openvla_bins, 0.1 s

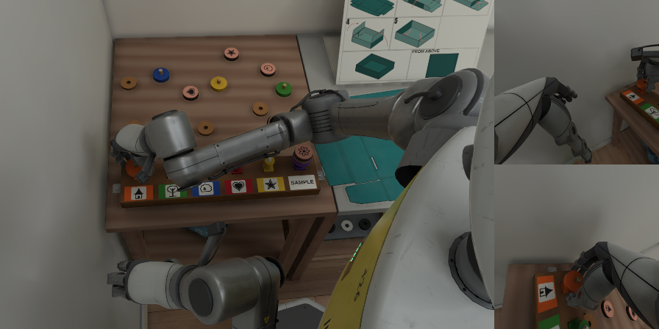R -249 3 994, -6 50 86, -84 -50 23, 42, tips 14 21 134, 26 79 136, 7 79 135, -12 47 60. L -164 191 795, -10 18 98, 100 1 10, 104, tips 9 10 133, 25 -112 135, 6 -113 135, -11 -113 131. Base. Camera 1718, 7 -51 -86

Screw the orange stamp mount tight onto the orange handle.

128 128 128 131 107 91 121 128 128 128 128 128 128 128 128 128 128 128 128 128 128 128 128 128 128 255 128 128 128 128 128 128 128 128 128 128 128 128 128 128 128
